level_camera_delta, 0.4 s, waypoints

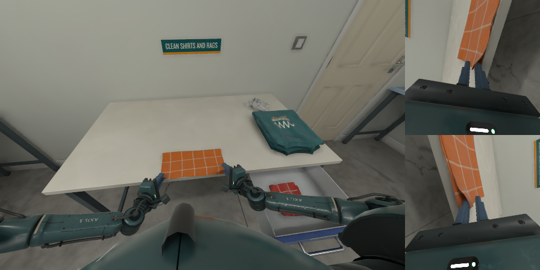R 106 557 370, -40 35 85, -4 -93 37, 15. L -187 559 318, 16 36 92, 6 93 -37, 13. Base. Head -7 43. Camera 1381, 0 68 73, 100 0 0

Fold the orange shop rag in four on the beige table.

R505498490500500500503 L497497488500500500504 E500500
